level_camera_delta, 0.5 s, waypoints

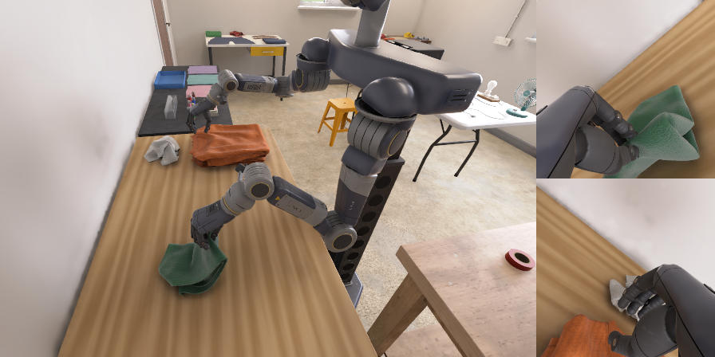R -271 524 979, -8 100 -2, -97 -9 -21, 30, tips 15 25 124, 21 69 125, 4 69 125, -12 70 122, -27 71 109. L -144 561 443, -10 99 -2, 98 10 17, 3, tips 14 -35 125, 22 -51 126, 3 -53 127, -13 -49 123, -28 -49 109. Base. Camera 1507, 2 62 78, 100 -4 0

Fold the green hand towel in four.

R500500500500500500499t500500500i500501500m500500500r500499500l500500500 L548539515499500505498t504468487i497519492m502511494r501502499l500500500 B500500500
